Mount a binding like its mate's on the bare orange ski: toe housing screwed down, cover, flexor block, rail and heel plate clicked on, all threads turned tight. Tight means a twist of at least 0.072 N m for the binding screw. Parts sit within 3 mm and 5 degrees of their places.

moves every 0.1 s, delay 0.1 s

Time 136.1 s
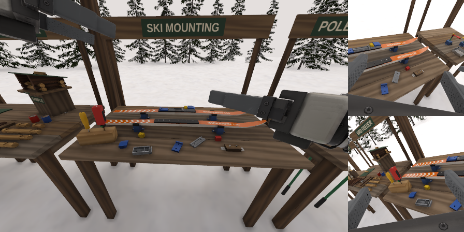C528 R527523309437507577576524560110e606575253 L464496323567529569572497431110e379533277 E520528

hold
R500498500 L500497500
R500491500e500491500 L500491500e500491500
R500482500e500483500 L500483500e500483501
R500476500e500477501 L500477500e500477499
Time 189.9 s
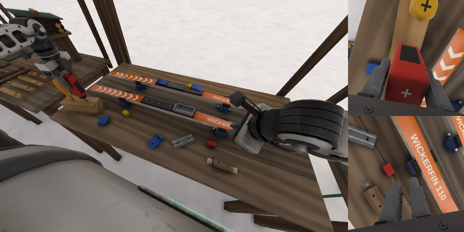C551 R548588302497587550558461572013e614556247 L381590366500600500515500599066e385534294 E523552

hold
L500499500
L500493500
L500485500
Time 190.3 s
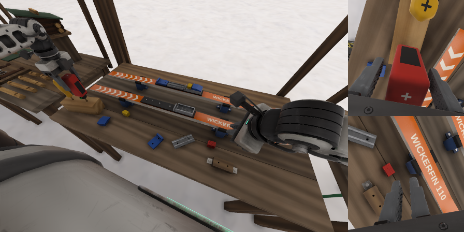C551 R548588302497587550558461572013e614556247 L381589366500600500515500599066e385533294 E523552

L500475500
L500468500500501500500
L503465499501505500500
L506469496503509500504
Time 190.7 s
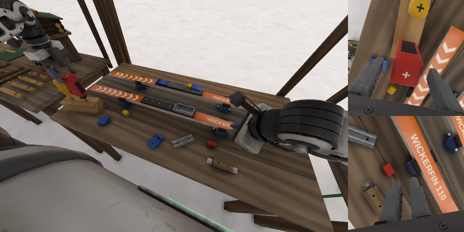C551 R548588302497587550558461572013e614556247 L382576366500600501519499598066e386532294 E523552

L509483493505515500500
L511498491507521500500
L513511489508526500500
Re500499500 L515520488509528501500e488505471
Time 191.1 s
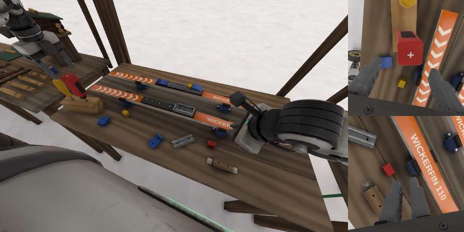C551 R548588302497587550558461572013e614556247 L387574362501599511547490588070e381532285 E523552

Re498503500 L516526488509528502500e489507471
L517529488509528503500
L516531488510527504500
L515533488510527504500
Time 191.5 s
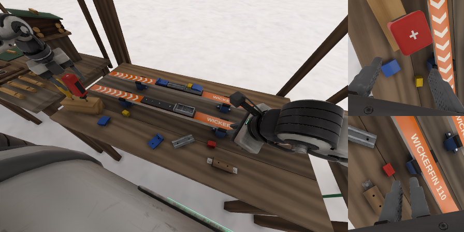C551 R548589302497587550558461572013e614557247 L394586357504597524579483558070e377534273 E523552

L515534488510527505500
L516535488511527507500
L516536488511526508500e498502482
Re500502500 L515537488511526508500e499503487
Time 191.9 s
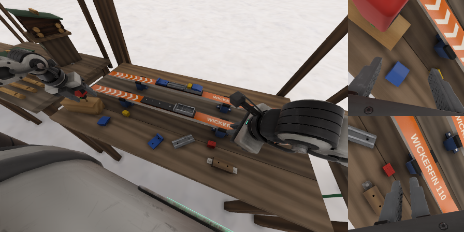C551 R548588303497587550558461571013e614556247 L401602351506593537597486519070e376534264 E523551

L514536489510524509500e500500492
L513532490510522509500e500498496
L511525492508517507500
L508516495505511504500
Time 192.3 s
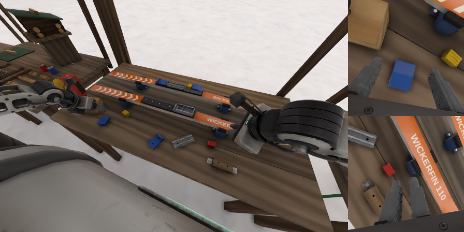C551 R548589302497587550558461572013e614557247 L406616347509587548599498485070e375535262 E523552

L504507497
L501502499
L499500500500500500500
hold
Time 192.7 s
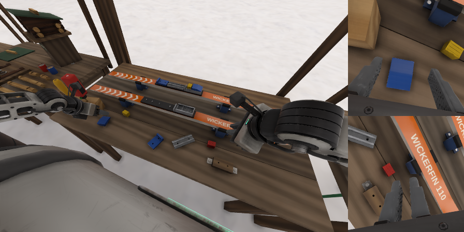C551 R548589302497587550558461572013e614557247 L407618346510587549598500481070e375535262 E523552

hold
L499505499500499500500
L499511497
L499517496500499500500
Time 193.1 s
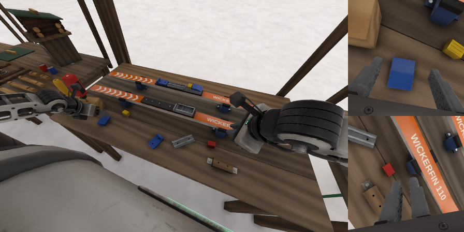C551 R548589302497587550558461572013e614557247 L407620345509587549598500481070e376535263 E523552

L498521495
L498521497500499500500
L499517499
L500511500
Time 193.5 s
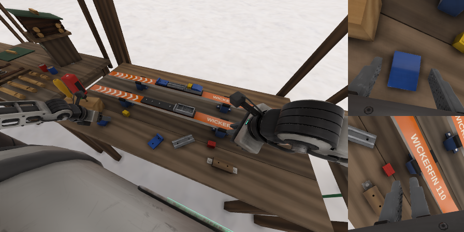C551 R548589302497587550558461572013e614557246 L406629344509587549599500483070e376536267 E523552

L500505500e501498507
L500502500e501497506
hold
hold
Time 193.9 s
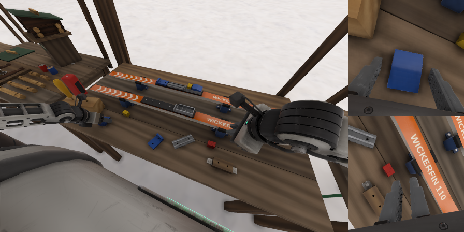C551 R548589302497587550558461572013e614557246 L406631344509587549598500483070e376536269 E523552

L500500500500500500460
hold
hold
hold
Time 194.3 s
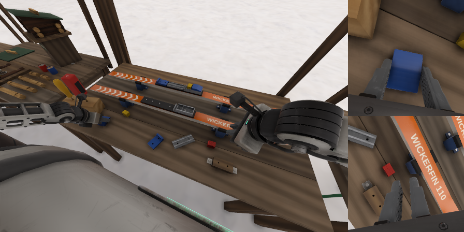C551 R548589302497587550558461572013e614557246 L406631344509587549598500483043e376536269 E523552

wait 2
L500494500
L502488500
L509486498499504501500
L519485497497509503500
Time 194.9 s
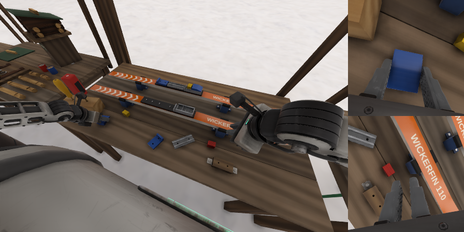C551 R548589302497587550558461572013e614557246 L407627344509587549598500482043e376535267 E523552

L532485497496514504500
L543486496495519504500
L548487495494522504500
L551487495494524504500
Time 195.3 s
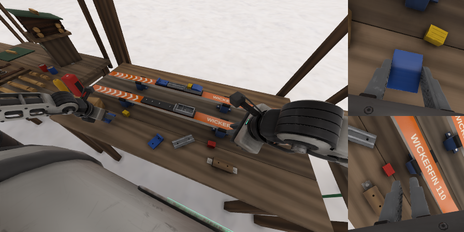C551 R548589302497587550558461572013e614557247 L422621342514590540591504459043e377533273 E523552

L552488495494525503500
L552489495495525502500
L551489495496524501500
L551488495496524500500
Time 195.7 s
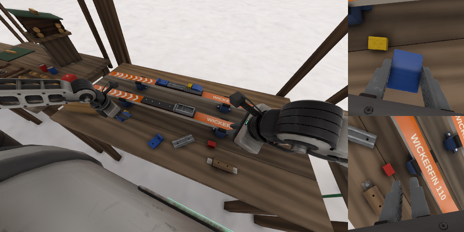C551 R548589302497587550558461572013e614557246 L445616340523594526570503428043e382535286 E523552

L552489495497525499500
L552489495498525498500
L551489495498525498500e524500536
L551489495498525497500e528497536
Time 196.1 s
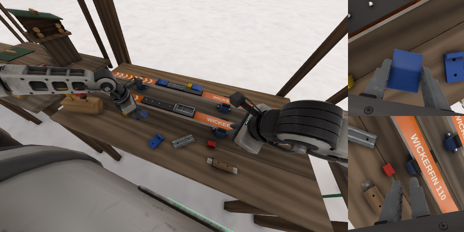C551 R548589302498587550558461572013e614557246 L467611338531594511538499408043e391536302 E523552

L551489495499525496500
L552489494499524494500
L552489495500524493500
L551489495501524493500
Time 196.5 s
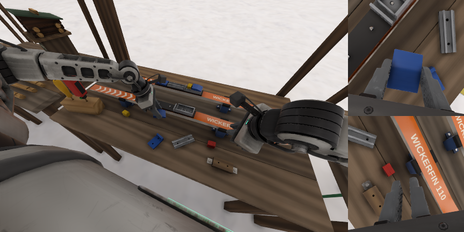C551 R548589302498587550558461572013e614557247 L490606335539592496501496400043e405536315 E523552

L548490495501522493500
L543491496501519493500
L531493497501515494500
L520495498501510495500e515500507
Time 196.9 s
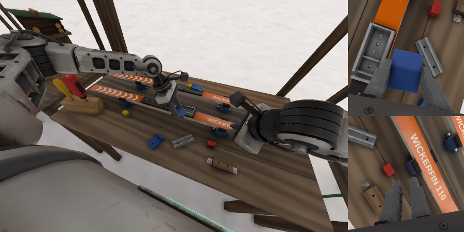C551 R548589302497587550558461572013e614557247 L510602333545588484469499405043e418538323 E523552

L510497499
hold
hold
hold
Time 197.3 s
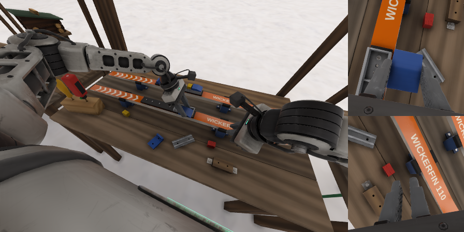C551 R548589302497587550558461572013e614557246 L514601333547587482464500407043e420538324 E523552

L502501507
L506502515
L509505523
L510507526
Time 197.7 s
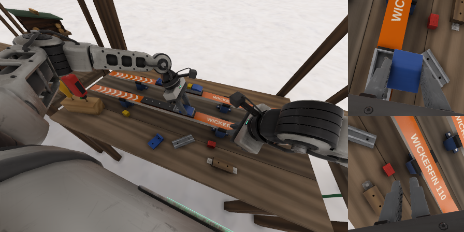C551 R548589302497587550558461572013e614557246 L516602339547587482464500407043e424539326 E523552

L507511519500500500500
L503513510
L501511504
L500508502
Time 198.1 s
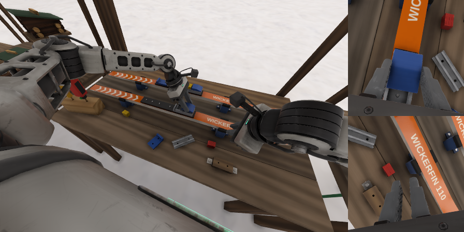C551 R548589302497587550558461572013e614557246 L518607344547587482464500407043e428542327 E523552

L500508500
L500510500
L500513500
L499518500
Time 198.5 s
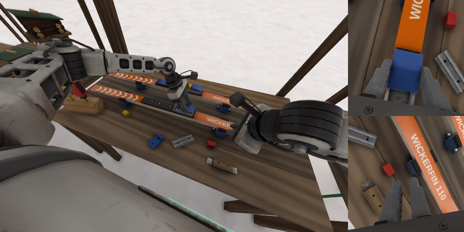C551 R548589303498587550558461571013e614557247 L518608345547586482464500407043e429543327 E523552

L499522500
L499525500
L499526500
L499525500
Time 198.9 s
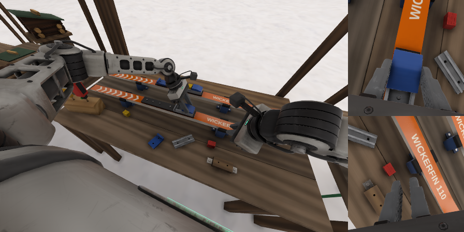C551 R548589303498587550558460571013e614557248 L519609346548586482463501407043e429544328 E523552

L499519500
L499512500
L499505500
L500499500
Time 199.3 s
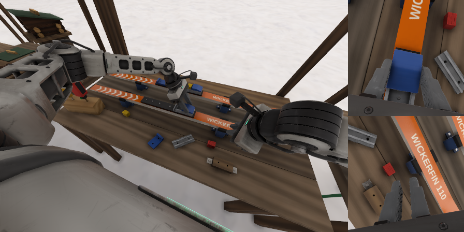C551 R548589303497587550558461571013e614557247 L518608345548586482463501407043e428543327 E523552

L500498500
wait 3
L500500500500500500500
hold
hold
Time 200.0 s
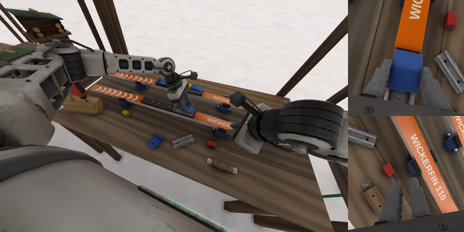C551 R548589302497587550558461572013e614557246 L518608344547586482463500407043e428543326 E523552

hold
L500500500500500500519
hold
hold
hold
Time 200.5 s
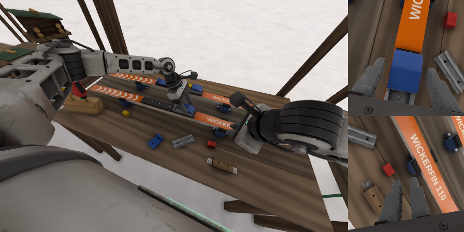C551 R548589302497587550558461572013e614557246 L518608344547586482463500407062e428543326 E523552

L500500500
L499494500500500501500
L499487500
L493486501500497502500
L484489502500493503497
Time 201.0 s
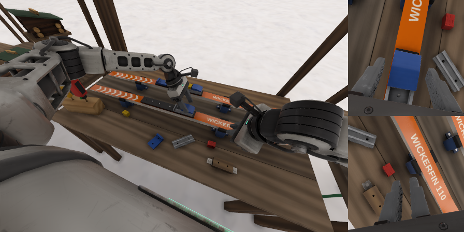C551 R548589302497587550558461572013e614557246 L517604345546587483465500406062e427541326 E523552

L470493505500487504500
L458498507500481505500
L451502509500477505500
L448504509500476505500
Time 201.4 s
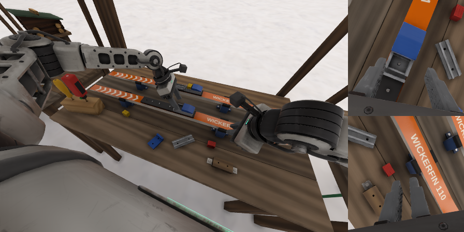C551 R548589302497587550558461572013e614557246 L500603348543590495491499400059e413537320 E523552

L447505509500476504500
L447506509501476502500
L447507509501475502500
L447507509501475501500
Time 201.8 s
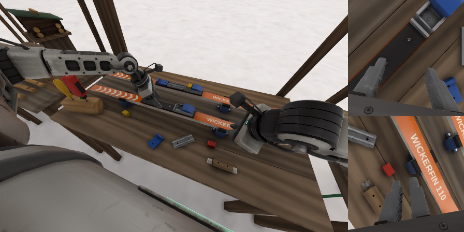C551 R548589302497587550558461572013e614557246 L477605352538592511528500404059e397536308 E523552

L448508509502476500500
L448509509502476499500
L448509509503476497500
L448510509503476497500
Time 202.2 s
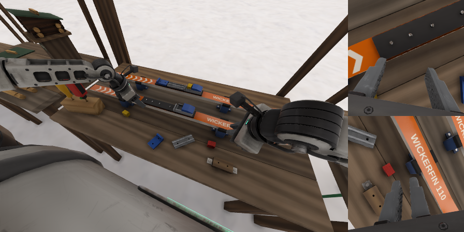C551 R548589302497587550558461572013e614557246 L454609356533590528561502421059e386536294 E523552

L451511508503478496500
L456513508503480496500
L469514505502486497500
L483514502501492498500
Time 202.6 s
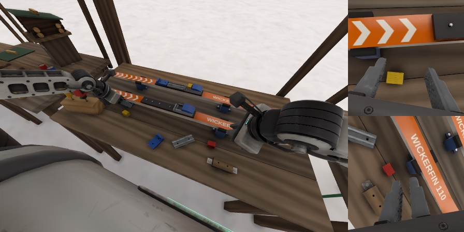C551 R548589302497587550558461572013e614557246 L436614359529587540581500442059e381534285 E523552

L494509501
L498504501
hold
hold
